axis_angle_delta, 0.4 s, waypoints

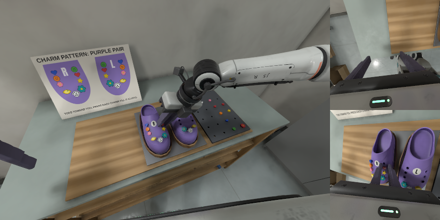R 427 -35 928, 14 41 -90, 21 -90 -38, 21. L 271 368 1022, 0 0 -100, 22 -98 0, 110. Base. Head -7 49. Camera 146 -10 1334, 65 -8 -76, -12 -99 0

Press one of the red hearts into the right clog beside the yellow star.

right position: -0.1 -0.7 1.2; rotation: -0.82 0.57 0.01 1.1; gripper: 2.6
left position: 0.0 0.0 0.0
head: -0.1 0.0
